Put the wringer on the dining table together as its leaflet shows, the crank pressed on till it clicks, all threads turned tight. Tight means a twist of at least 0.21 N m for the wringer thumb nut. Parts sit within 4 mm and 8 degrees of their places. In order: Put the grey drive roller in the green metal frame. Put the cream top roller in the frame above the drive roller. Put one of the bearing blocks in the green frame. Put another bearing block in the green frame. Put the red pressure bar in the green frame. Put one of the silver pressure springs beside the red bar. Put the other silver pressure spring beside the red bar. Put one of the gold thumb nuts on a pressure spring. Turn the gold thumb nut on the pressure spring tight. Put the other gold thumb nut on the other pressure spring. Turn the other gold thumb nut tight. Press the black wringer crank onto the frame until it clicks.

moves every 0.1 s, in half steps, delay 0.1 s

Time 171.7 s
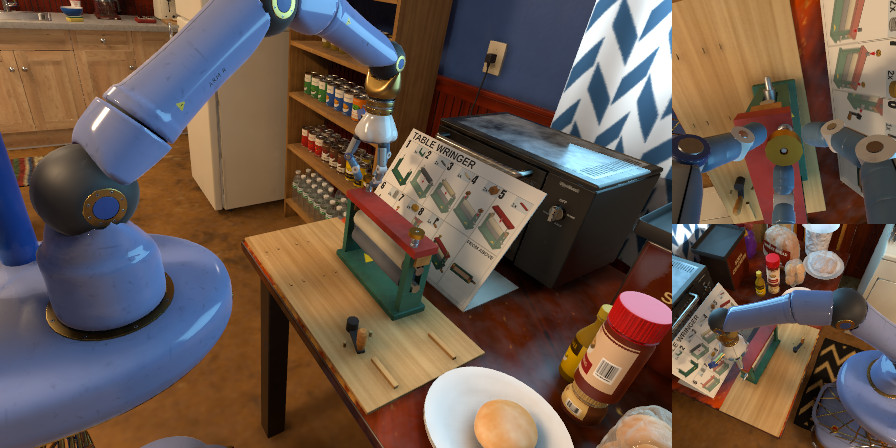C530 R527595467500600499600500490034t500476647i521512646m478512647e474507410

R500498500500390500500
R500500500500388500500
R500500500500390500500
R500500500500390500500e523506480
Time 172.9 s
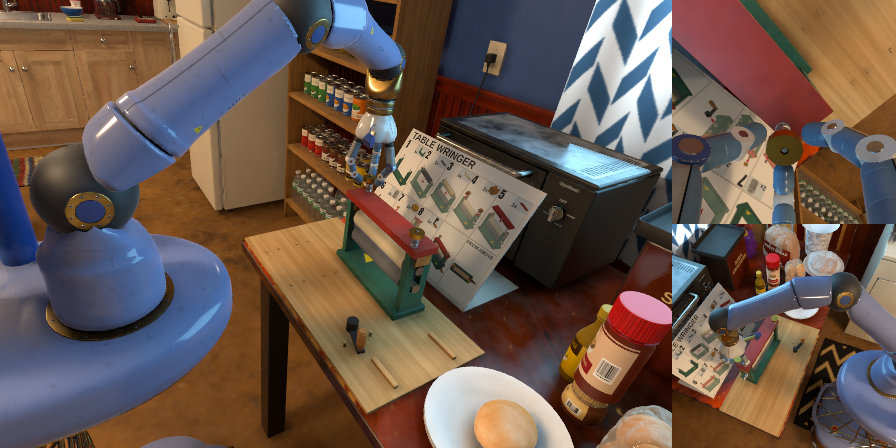C530 R527595467500600500422500563034t500476647i522512646m478512647e486510400

R500500500500390500500
R500500500500390500500
R500500500500390500500
R500500500500390500500
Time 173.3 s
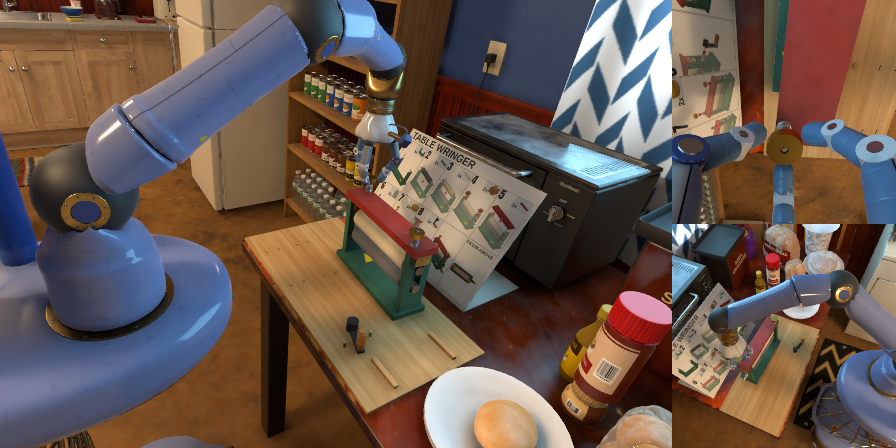C530 R527595467499600500400499493034t500476647i522512646m478512647e490512397

R499500498500390500500
R498500501500398500500t500504500i498499500m503499500e519518486
R500500500500440500500t500506500i496498500m505498500
R502500499500486500500
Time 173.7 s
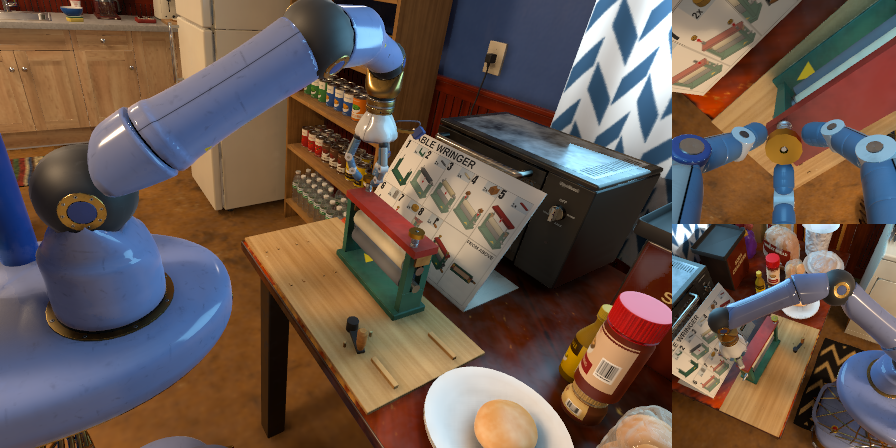C530 R527595467499600499442499419032t500477647i521512646m479512647e494516394

Rt500501500i496498501m504497500
Ri496498500m500500499
Rt500505498i497498499m503498498
Rt500510496i492495495m510494495
R498500501500508500500t500512495i490494494m513492494
